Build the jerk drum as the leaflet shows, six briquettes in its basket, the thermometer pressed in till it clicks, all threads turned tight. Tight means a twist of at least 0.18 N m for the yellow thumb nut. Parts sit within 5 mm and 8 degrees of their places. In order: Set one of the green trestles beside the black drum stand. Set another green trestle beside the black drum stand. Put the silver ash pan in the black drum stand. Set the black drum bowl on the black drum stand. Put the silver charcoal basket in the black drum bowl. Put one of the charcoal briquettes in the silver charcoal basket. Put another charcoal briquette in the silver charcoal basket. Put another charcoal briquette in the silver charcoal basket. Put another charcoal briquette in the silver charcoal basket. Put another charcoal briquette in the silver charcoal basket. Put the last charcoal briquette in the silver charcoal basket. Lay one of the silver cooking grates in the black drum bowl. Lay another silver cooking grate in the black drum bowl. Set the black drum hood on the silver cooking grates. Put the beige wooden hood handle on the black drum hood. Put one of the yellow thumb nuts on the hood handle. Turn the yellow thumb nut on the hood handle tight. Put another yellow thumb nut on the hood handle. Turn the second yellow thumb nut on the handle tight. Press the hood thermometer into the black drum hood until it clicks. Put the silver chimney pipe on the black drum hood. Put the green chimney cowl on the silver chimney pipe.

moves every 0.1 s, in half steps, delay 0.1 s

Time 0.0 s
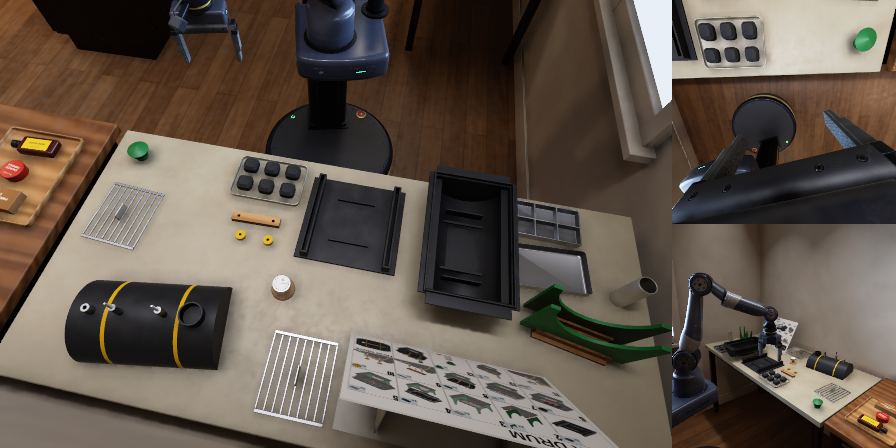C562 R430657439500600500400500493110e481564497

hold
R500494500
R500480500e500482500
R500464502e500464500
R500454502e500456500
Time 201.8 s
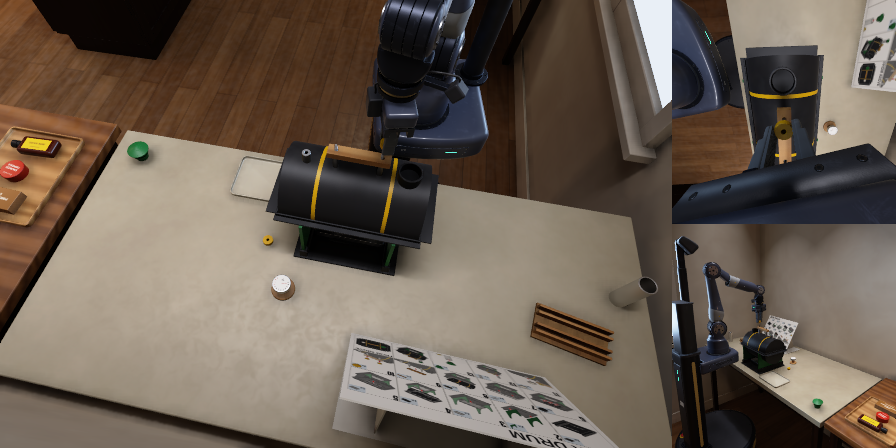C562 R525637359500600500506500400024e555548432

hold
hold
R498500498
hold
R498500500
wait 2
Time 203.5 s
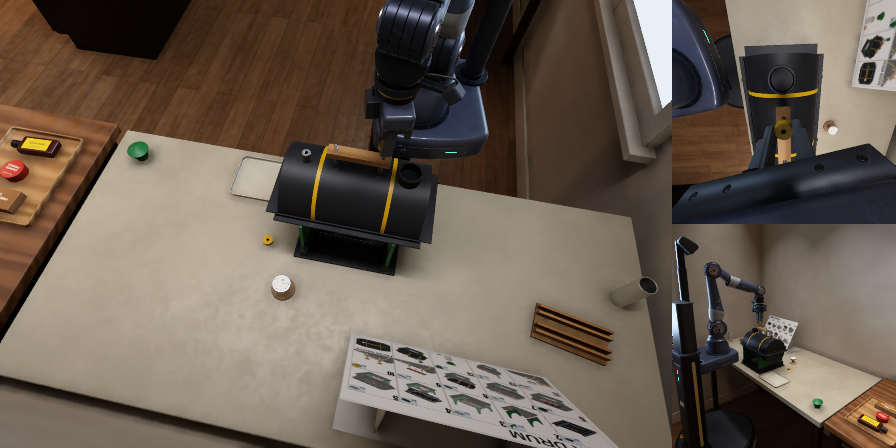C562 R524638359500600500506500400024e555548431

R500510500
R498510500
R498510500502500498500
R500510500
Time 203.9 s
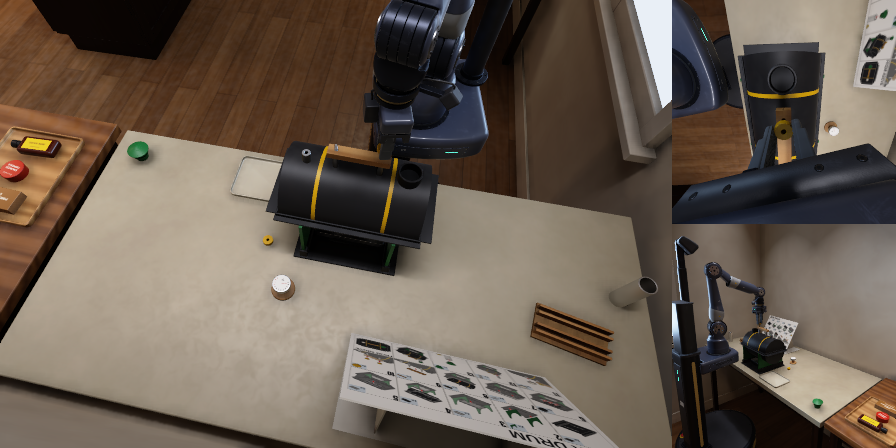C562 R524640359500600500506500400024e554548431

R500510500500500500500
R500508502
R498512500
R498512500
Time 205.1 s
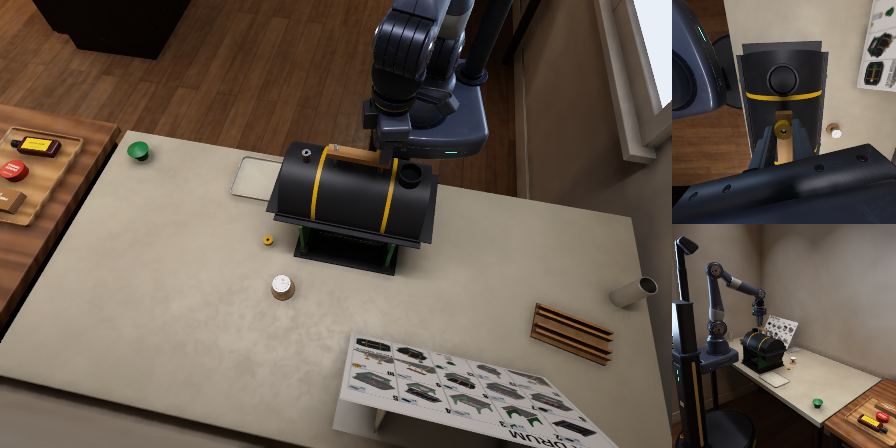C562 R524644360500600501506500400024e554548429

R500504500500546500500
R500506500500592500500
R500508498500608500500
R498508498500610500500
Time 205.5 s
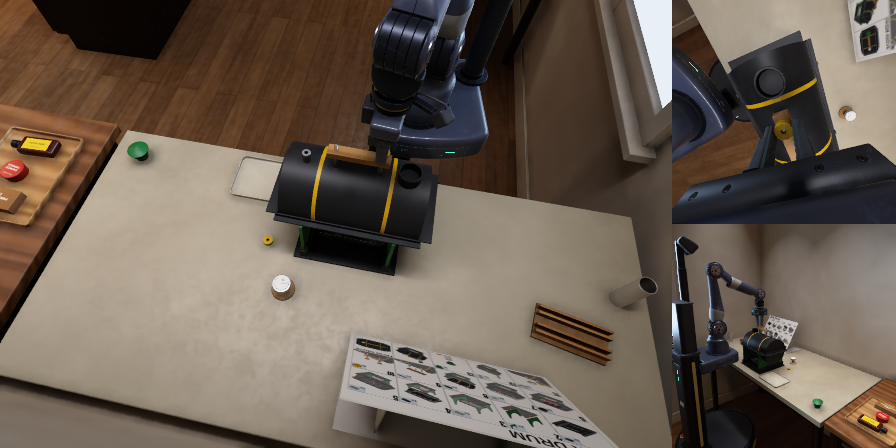C562 R524644360500600500463500407024e554548429

R498508498500610500500
R500508498500610500500
R500508498500608502500
R498508498502608500500
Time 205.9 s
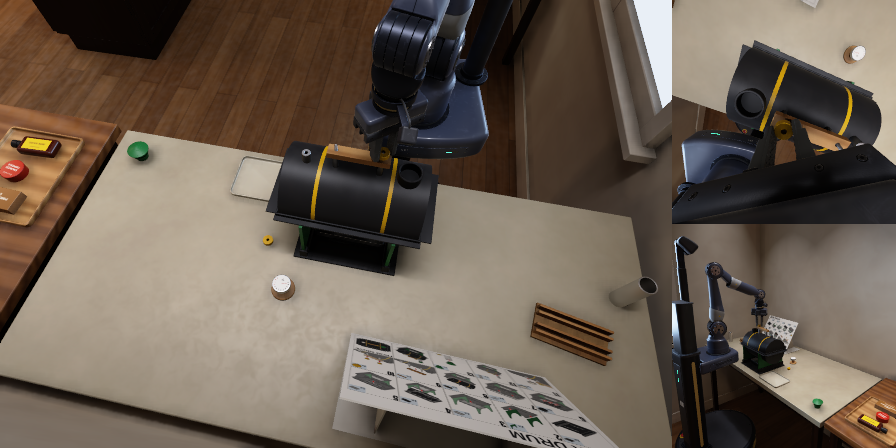C562 R524644360500600500407500464024e554548429

R498508498500610500500
R498508496500610500500
R498508496500608500500
R498508498500610500500
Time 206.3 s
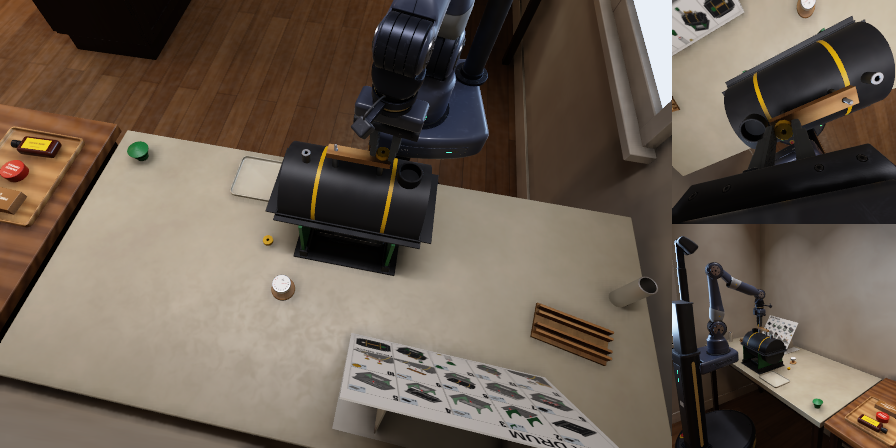C562 R524644360501600500410500543024e554548429

R498508498500610500500
R498508498500608502500
R496508499500610502500
R496508499500612500500
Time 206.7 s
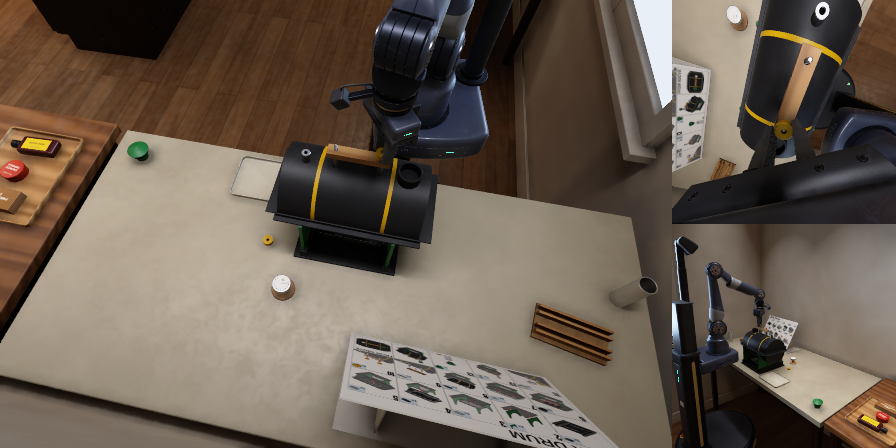C562 R524644360500600500471500596024e554548429

R498508498500608500500
R498508498502610500500
R498508500502610500500
R496508500500610502500
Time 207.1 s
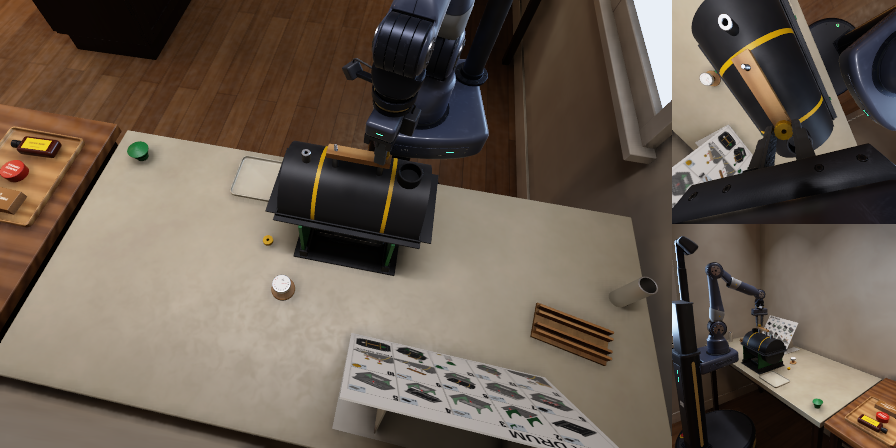C562 R524644360501600500550499587024e554548429

R498508500500610502500
R498508500502610500500
R498508500502610500500
R498508500500602500510
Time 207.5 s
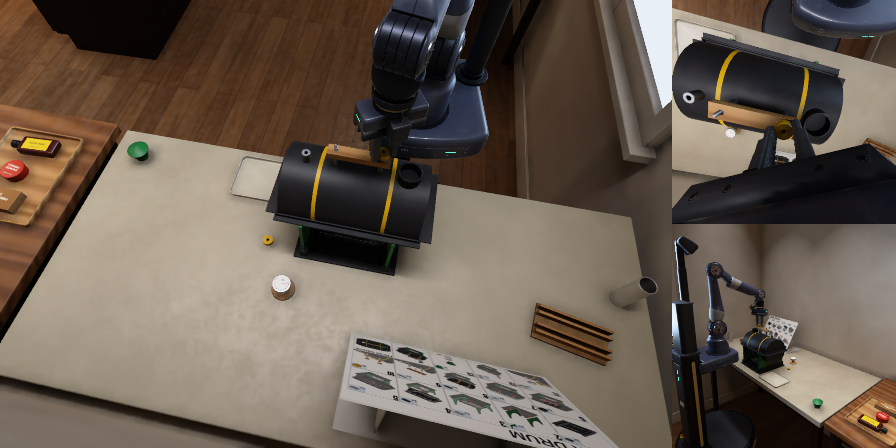C562 R524644359501600500598499522024e554548429

R498508500500562500500
R498504500502522500500
hold
R500498500500492500500
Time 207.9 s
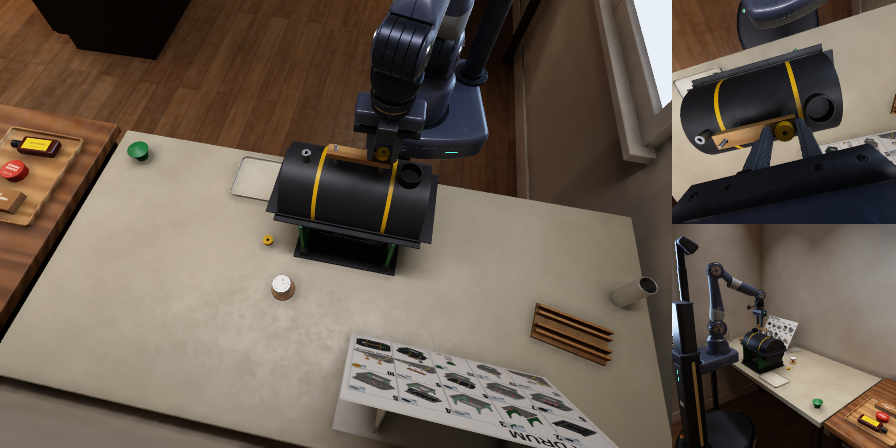C562 R524645360501600501599499483034e553548428

R500498500498454500500
R500498500498414500500
R498500500500394500500
R498500500500392500500
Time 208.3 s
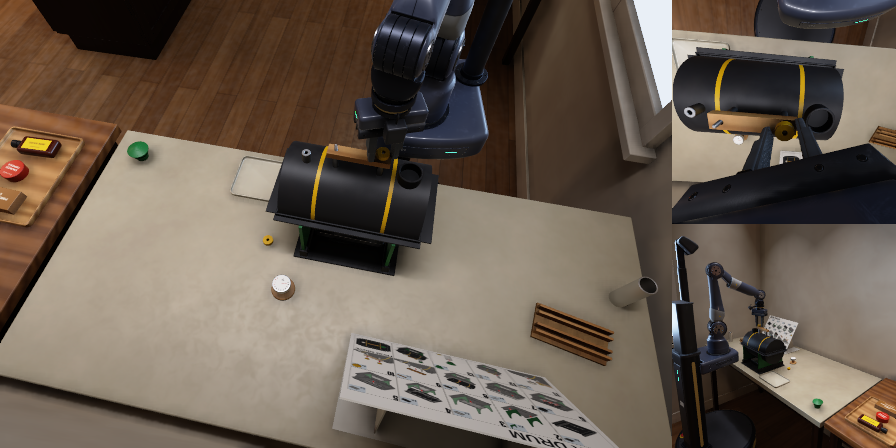C562 R524645359500600500596500527034e553548428

R500500500500390500500
R500500502500390500500
R500500500500390500500
R498500500500392498500
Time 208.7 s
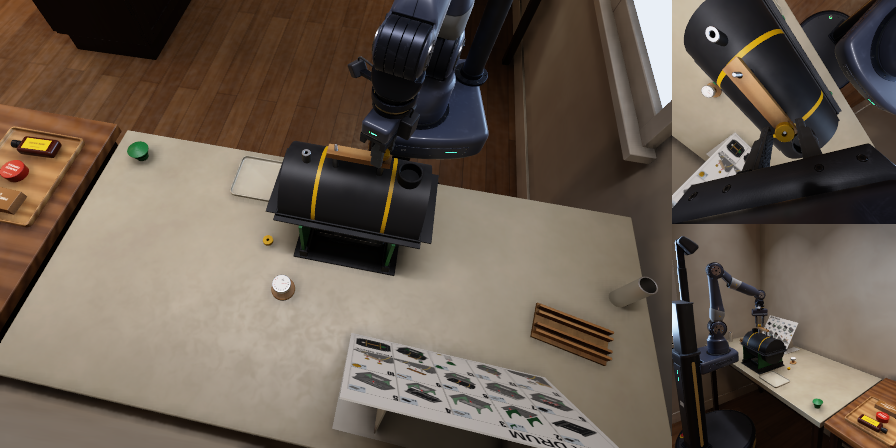C562 R524645360500600500545500589034e553548428

R498500500500390498500
R500500500500392500500
R500500500500392500500
R500500500500392498500
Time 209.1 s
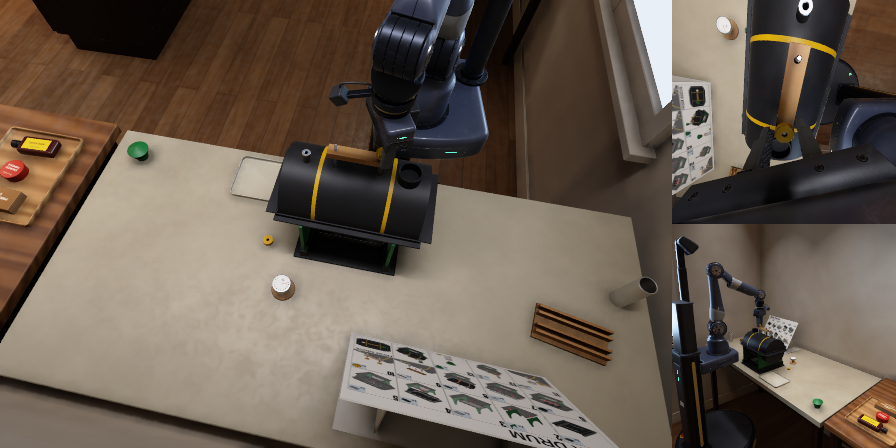C562 R524645359500600501465499594034e553548428

R500500500500390498500
R500500500498390500500
R500500500498392500500
R500498500500390500500
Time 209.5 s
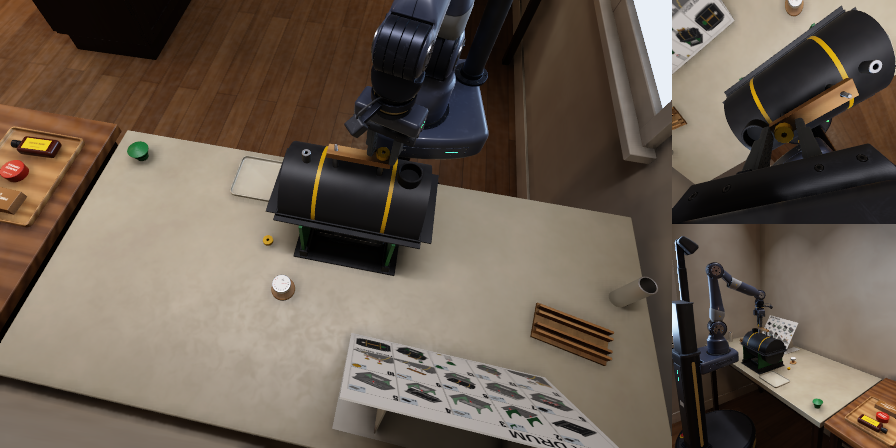C562 R524645359500600500407500537034e553548428

R498500500500392500500
R498500500500392500500
R500500502500392500500
R500500502500392500500
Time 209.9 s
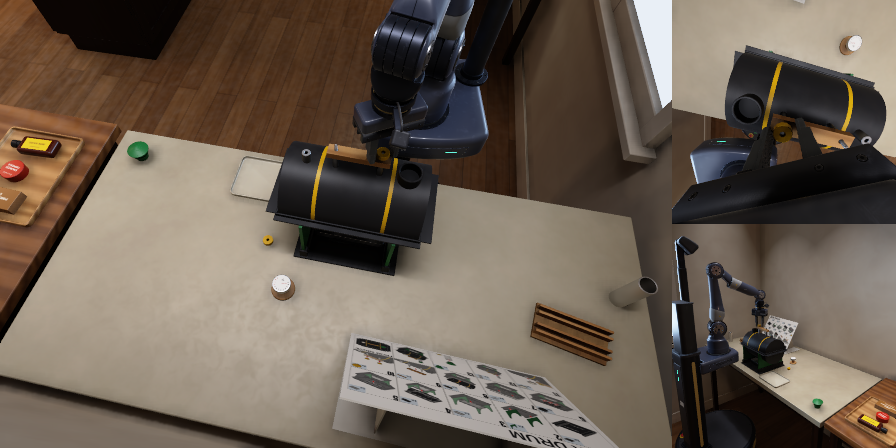C562 R524645359500600500410500457034e553548428

R500500500500390500500
R500500500500392500500
R500500500500392500500
R500500500500392498500
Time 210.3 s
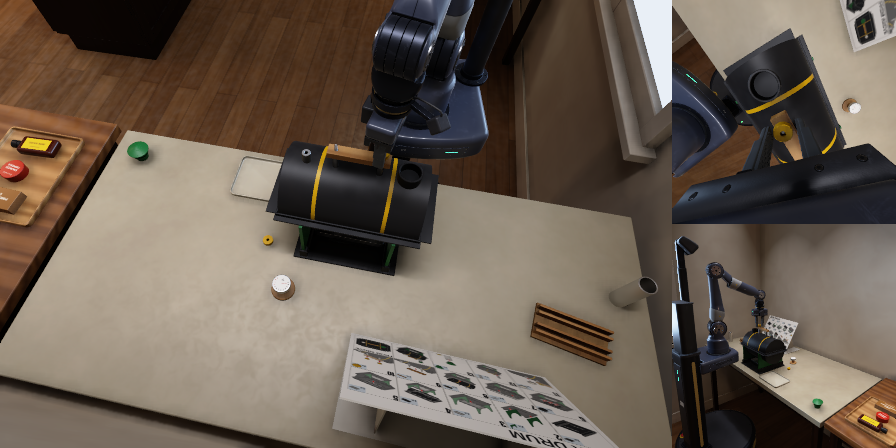C562 R524645359500600500471500404034e553548428

R500498500500392498500
R498498502500392500500
R498500502498390500500
R500500500498398500500
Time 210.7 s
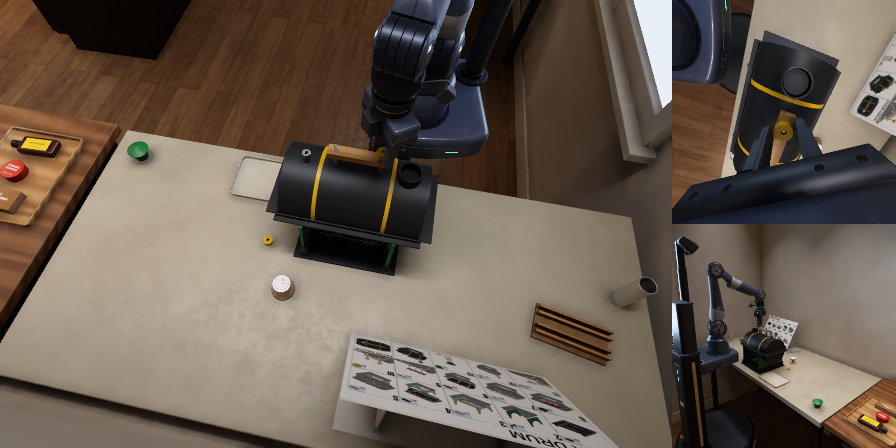C562 R524645360500600501551500414034e553548428

R500500500500438500500
hold
R498500500500496500500
R498500500500500500478
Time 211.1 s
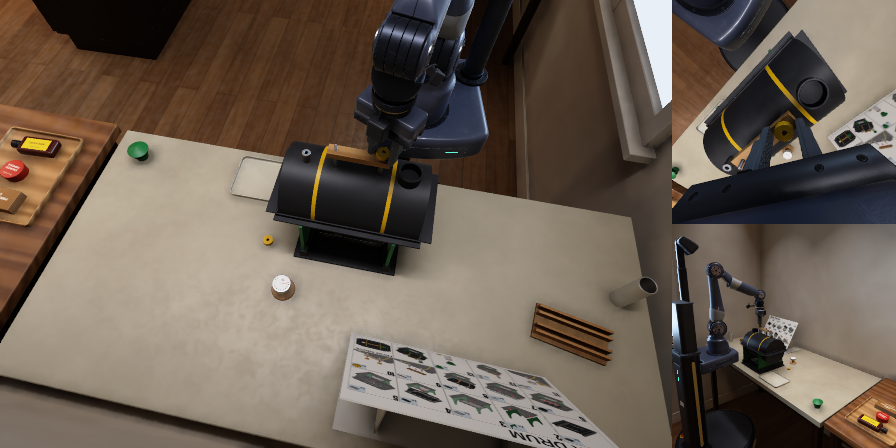C562 R524645360500600501579500439034e553548428

hold
hold
hold
hold
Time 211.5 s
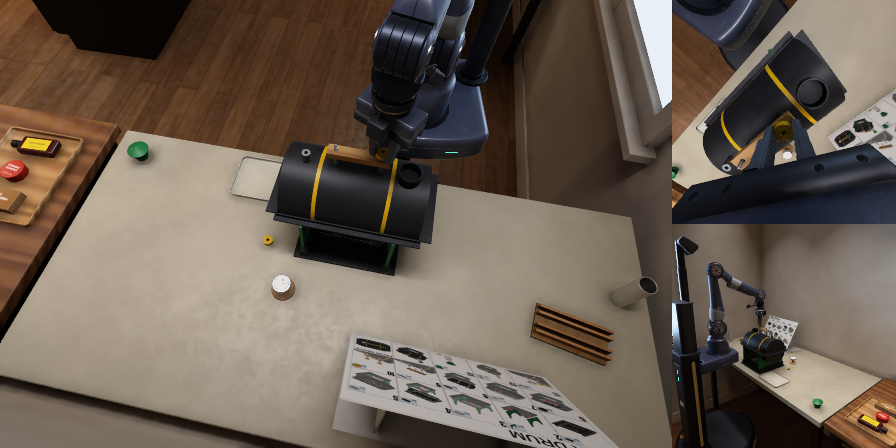C562 R524645359500600500579500439024e553548428

hold
R500500500500546500500
R500500500500592500500
R500500500500608500500
R500500500500610500500
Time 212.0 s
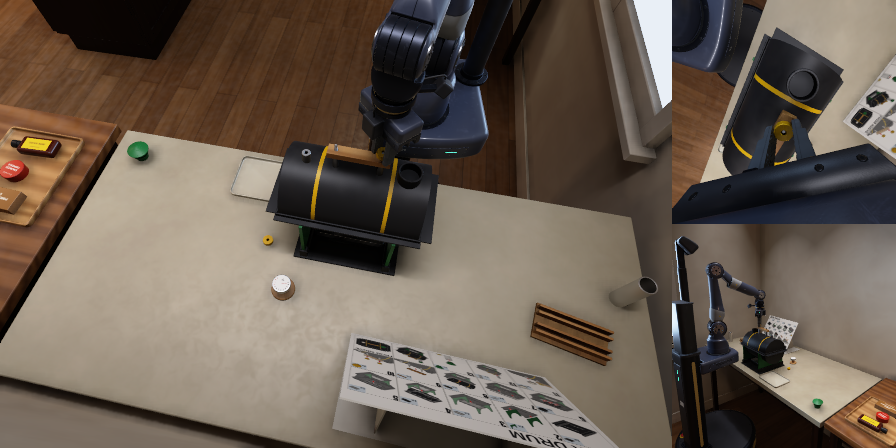C562 R524645360500600500545500411024e553548428

R500500500500608500500
R500500500500610500500
R500500498500610500500
R500500498502608500500
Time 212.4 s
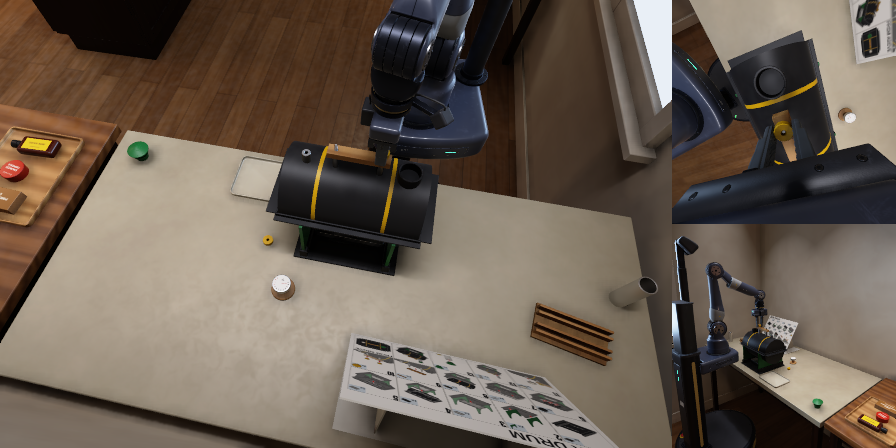C562 R524645360500600500465500406024e553548428

R500500498502610500500
R500500498502610500500
R500500498500608500500
R498500496500608500500
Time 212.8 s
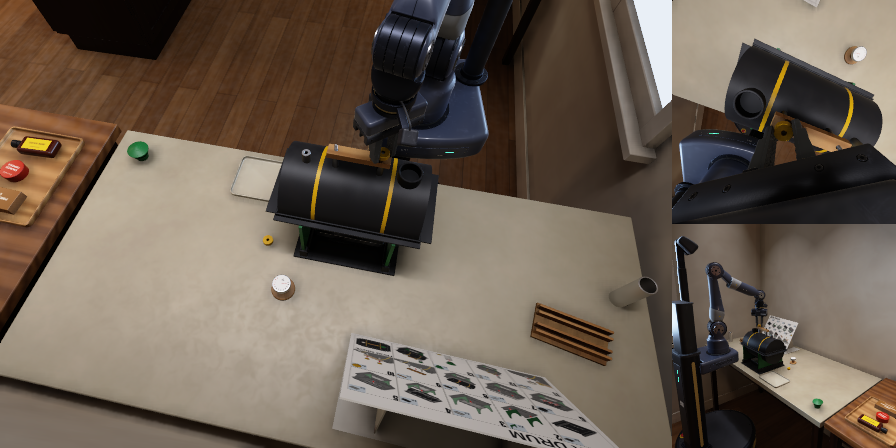C562 R524645360500600500407500462024e553548428

R498500496500610500500
R498500496500608500500
R498500496500608500500
R498500496500608500500
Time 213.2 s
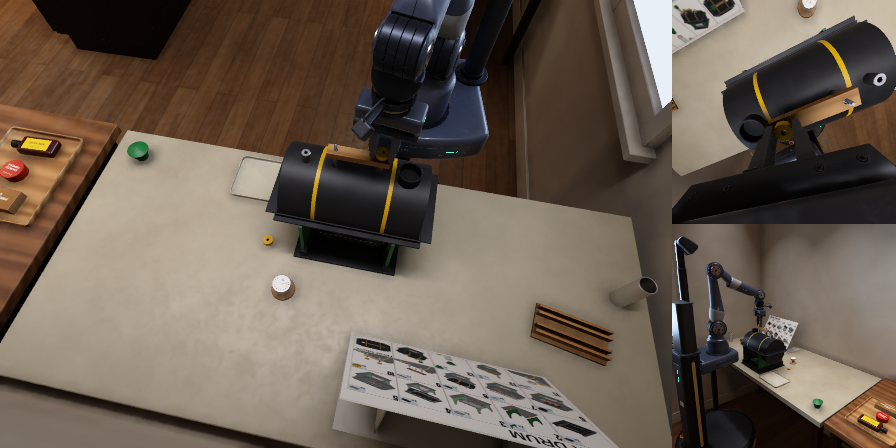C562 R524645360501600500409500542024e553548428

R498500496500610500500
R498500498500608502500
R498500498502610502500
R496500499502610500500
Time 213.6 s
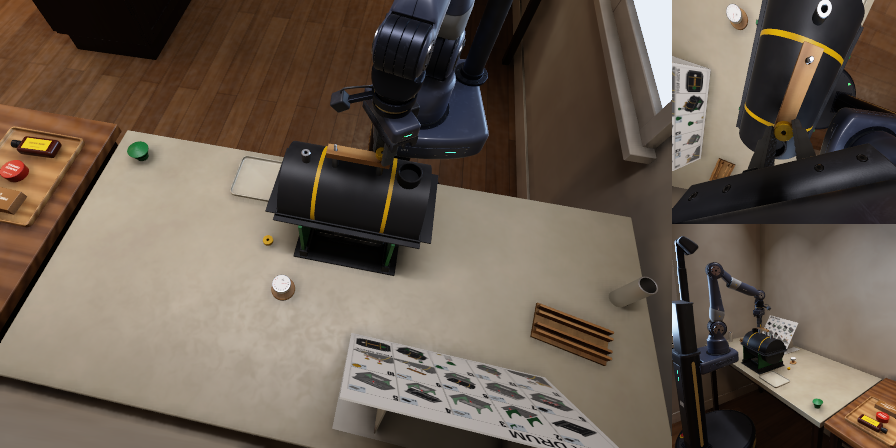C562 R524645360500600500469500595024e554548428

R496500499500610500500
R496500500500610502500
R496500500502608502500
R496500500502608502500
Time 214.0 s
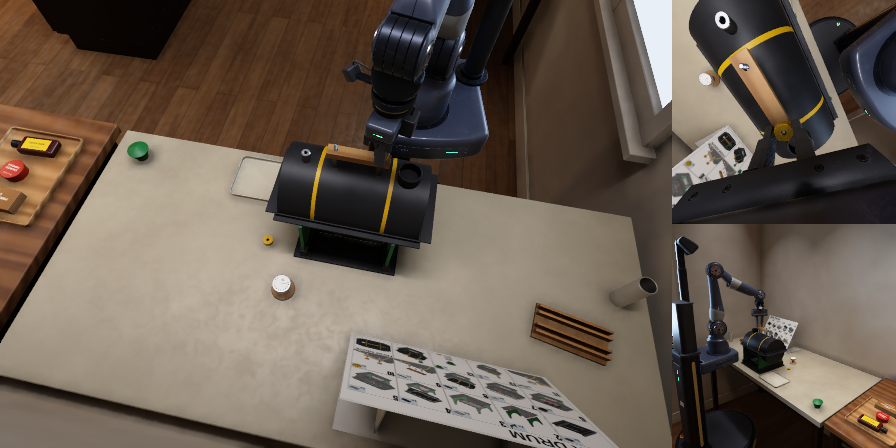C562 R524645359501600500550500586024e553548428

R498500500502608502500
R498500500502610500500
R498500502502610500500
R498500502502602500510
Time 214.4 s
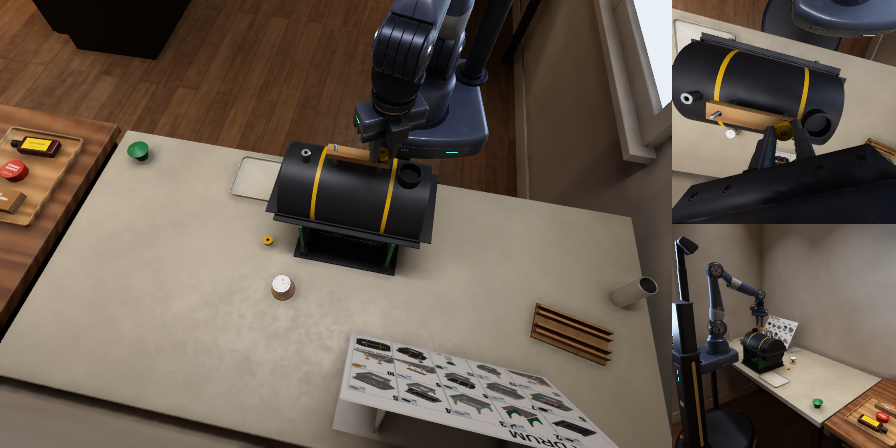C562 R524645359500600500599500512024e553548428

R498500502500564500509
hold
hold
R500498500502492500500
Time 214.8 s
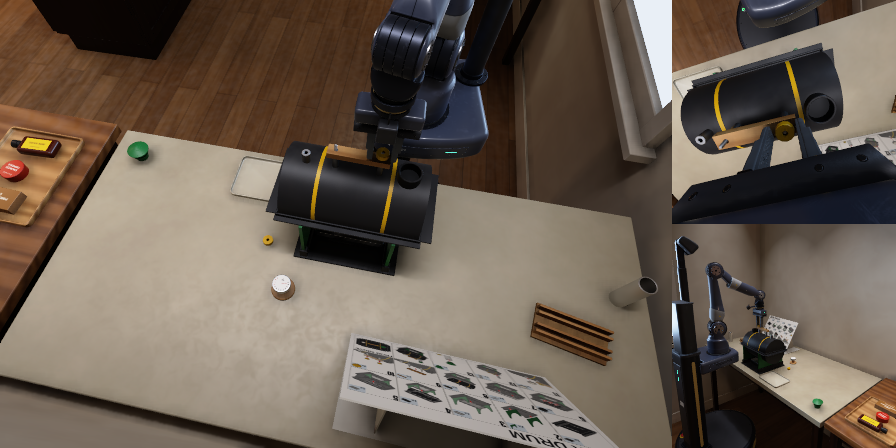C562 R524645360500600500599500483033e553548428

R500498500502454500500
R500500500500412500500
R500500500498396500500
R500500500500394498500
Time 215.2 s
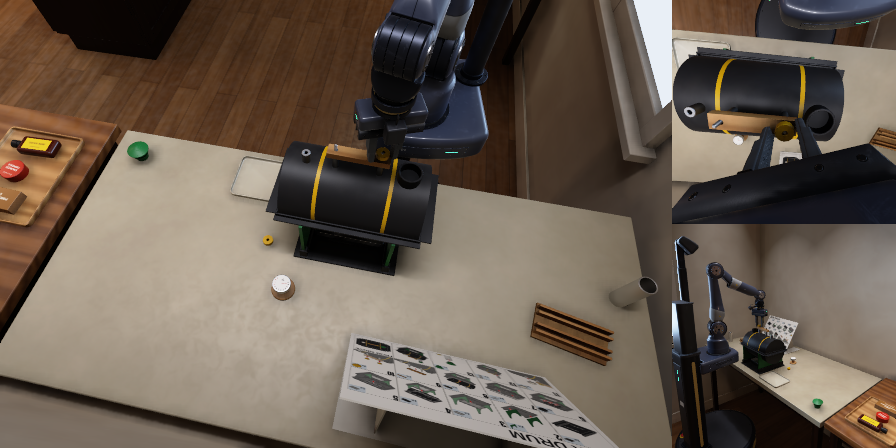C562 R524645360500600500596500527033e553548428

R498500500500390498500
R498500500500390500500
R500500500500392500500
R500500500500392500500
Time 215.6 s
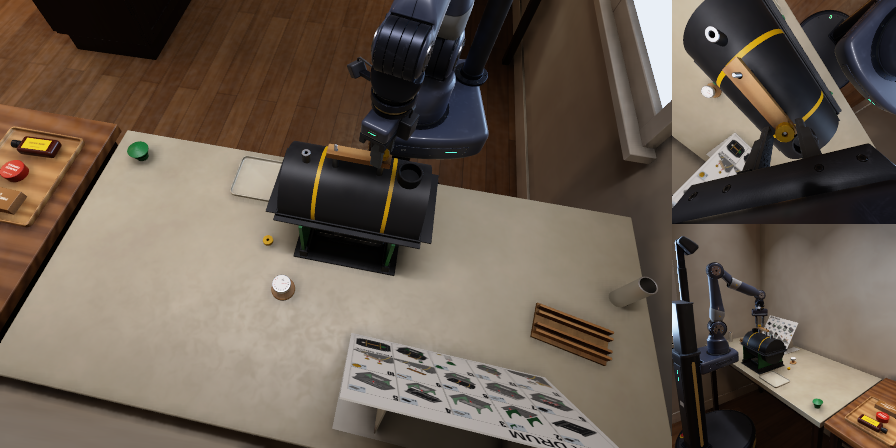C562 R524645360500600501545499589033e553548428

R500500500500390498500
R500498500500392498500
R498498500498392500500
R498500500498392500500
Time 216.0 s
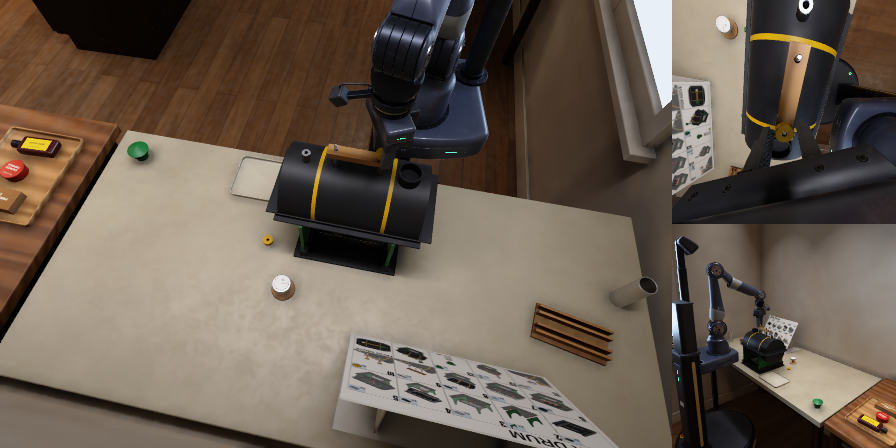C562 R524645359500600500465500594033e553548428

R500500500500390500500
R500500500500390500500
R500500500500392500500
R500500500500392500500
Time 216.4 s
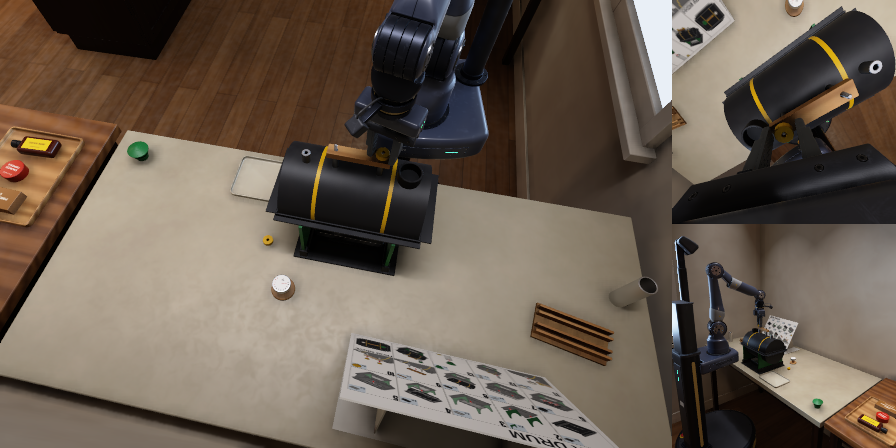C562 R524645359500600500407500537033e553548428

R500500500500392500500
R500500502500392500500
R500500502500392500500
R500500500500392500500
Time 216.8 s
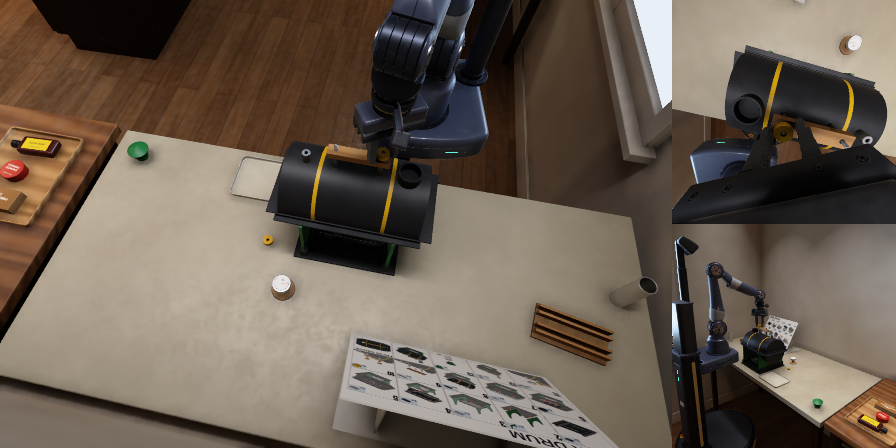C562 R524645359500600500410500457033e553548428

R500500500500390500500
R500498500500390500500
R498498500500392500500
R498500500500392500500
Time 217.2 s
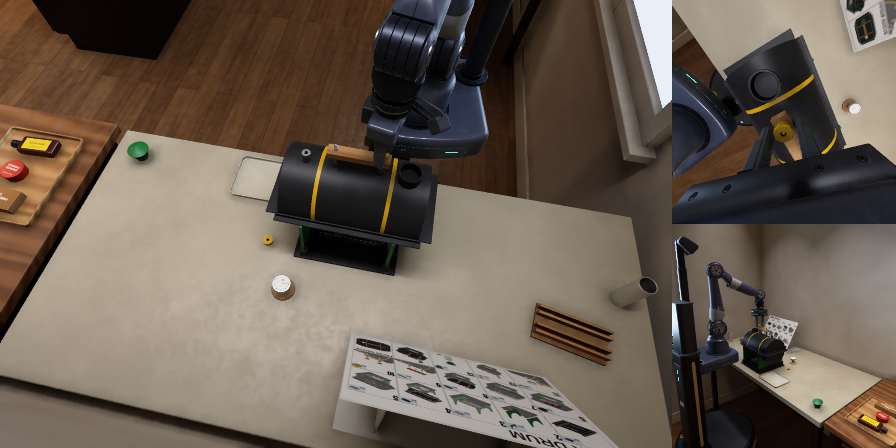C562 R524645359500600500471500404033e553548428

R500500502500392498500
R500500502500392498500
R498500500500392500500
R498500500500398500500
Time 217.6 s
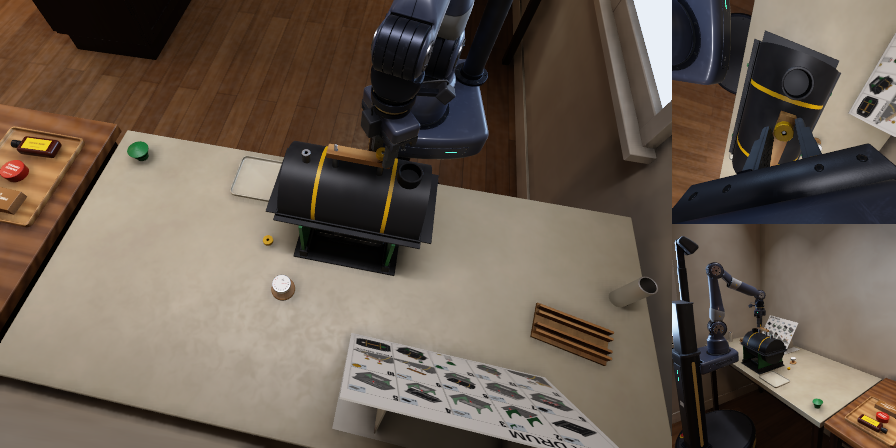C562 R524645360501600500550500413033e553548428

R500500500500434500500
hold
hold
R500498500500500500479
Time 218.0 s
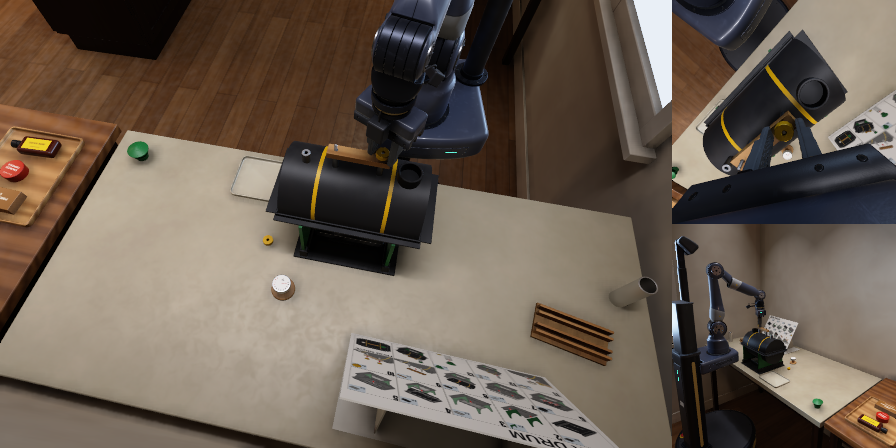C562 R524645359500600501579500439033e553548428

hold
hold
hold
hold
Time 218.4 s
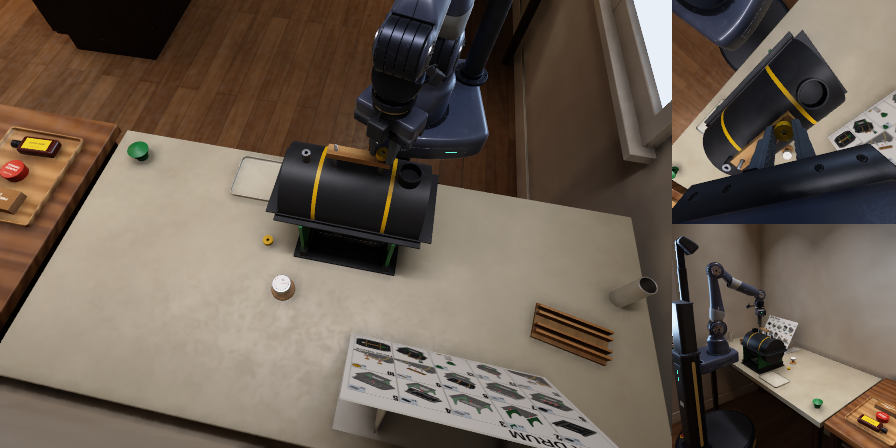C562 R524645359500600501580500439024e553548428

hold
R498500500500546500500
R498500500500592500500
R500500500500608500500
R500500500500608500500
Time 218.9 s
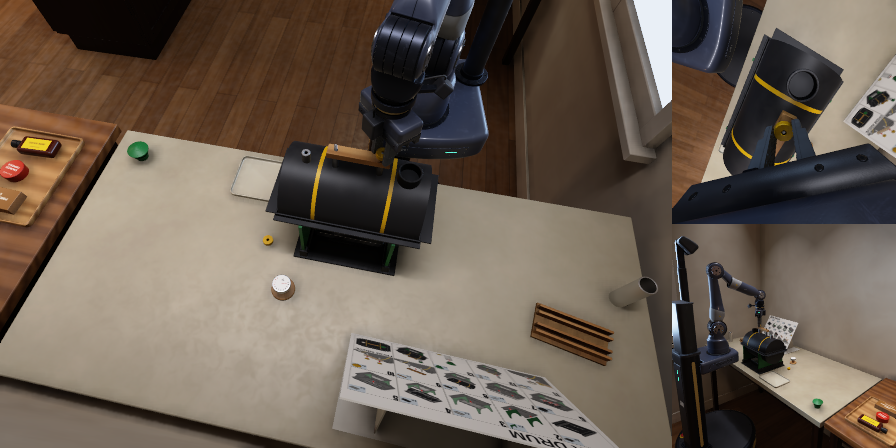C562 R524645360501600501545500411024e553548428

R500500500500608502500
R500500500500610502500
R500500500500608500500
R500500498500610500500
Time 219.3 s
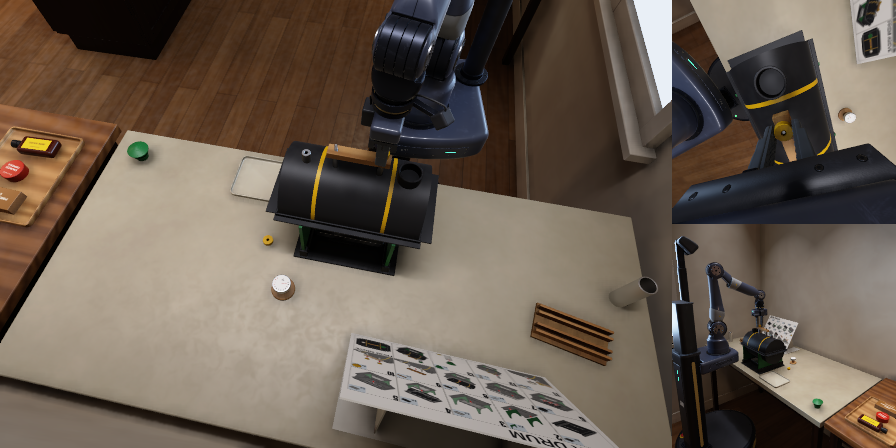C562 R524645360500600500465500406024e553548428

R500500498500608500500
R498500498500608500500
R498500498500610500500
R498500498500610500500
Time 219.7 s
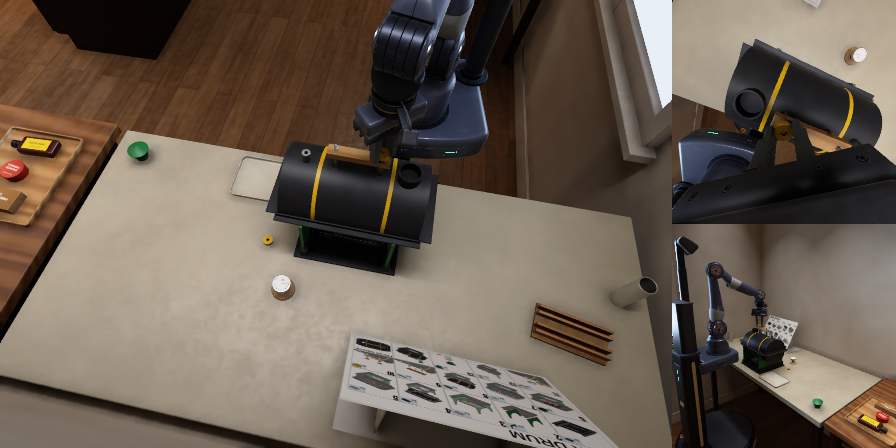C562 R524645360500600500408500462024e553548428

R498500498502610500500
R498500498502608500500
R498500498500608500500
R498500498500608502500
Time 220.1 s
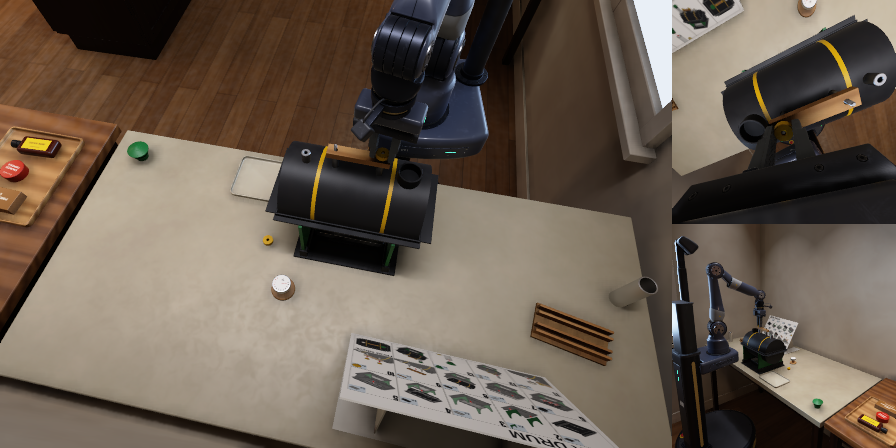C562 R524645360501600501409500542024e553548428

R498500498500608502500
R498500498500610502500
R498500498500610502500
R496500499502610502500
